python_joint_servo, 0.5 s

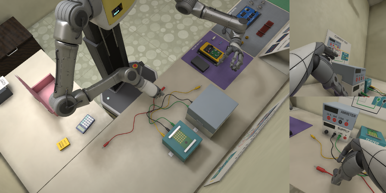R joints 13 52 -72 126 -13 -59 104, 412 -136 67, 2 36 -93, 100 -8 -1, 10, tips 17 32 123, 18 70 124, 7 47 80, -11 44 72. L joints 27 19 5 61 117 -76 -50, 651 156 167, -10 -95 -30, -68 29 -67, 104, tips 9 10 133, 25 -112 135, 6 -113 135, -11 -113 131. Torso joints 864. Camera 758 -590 1234, -30 30 -91, 81 59 -7
right.servo_j([0.223, 0.907, -1.265, 2.205, -0.233, -1.033, 1.807])
right.gripper.move(0.010)
right.move_thumb(0.017, 0.032, 0.123)
right.move_index(0.018, 0.070, 0.124)
right.move_middle(0.007, 0.047, 0.080)
right.move_ring(-0.011, 0.044, 0.072)
left.servo_j([0.466, 0.339, 0.083, 1.059, 2.039, -1.335, -0.876])
left.gripper.move(0.104)
left.move_thumb(0.009, 0.010, 0.133)
left.move_index(0.025, -0.112, 0.135)
left.move_middle(0.006, -0.113, 0.135)
left.move_ring(-0.011, -0.113, 0.131)
torso.move(0.864)

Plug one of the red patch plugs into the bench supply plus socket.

right.servo_j([0.161, 0.872, -1.238, 2.188, -0.304, -1.031, 1.866])
right.move_thumb(0.016, 0.032, 0.123)
right.move_middle(0.007, 0.047, 0.081)
left.servo_j([0.467, 0.339, 0.083, 1.058, 2.039, -1.335, -0.876])
left.move_middle(0.007, -0.113, 0.135)
